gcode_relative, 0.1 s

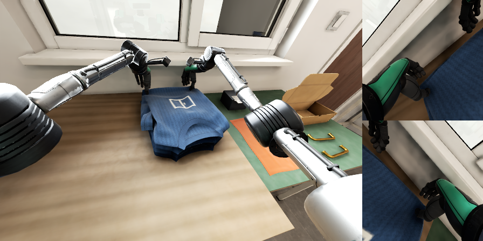R 796 -246 864, 9 4 -100, 95 31 10, 38, tips 15 18 123, 21 71 125, 4 71 125, -12 72 122, -27 74 109. L 781 -33 866, 10 0 -100, -99 13 -9, 38, tips 14 -17 124, 21 -71 125, 4 -71 125, -12 -71 122, -27 -73 109. Base. Head -16 26. Camera 216 -25 1162, 70 -25 -67, -26 -96 8

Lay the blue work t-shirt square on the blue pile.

T1 G91 G1 X1.4 Y0.0 Z1.3 A0.1 B-0.5 C0.0 S49.2
T1 M100 (thumb) 0.0 -1.1 -0.1
T1 M100 (index) 0.0 1.0 0.0
T1 M100 (ring) 0.0 1.3 0.0
T1 M100 (little) 0.0 1.2 0.0
T2 G91 G1 X1.5 Y0.2 Z2.0 A0.0 B-0.8 C0.0 S44.2
T2 M100 (index) 0.0 -1.9 0.0
T2 M100 (middle) 0.0 -1.8 0.0
T2 M100 (ring) 0.0 -2.2 0.0
T2 M100 (little) 0.1 -2.0 0.0
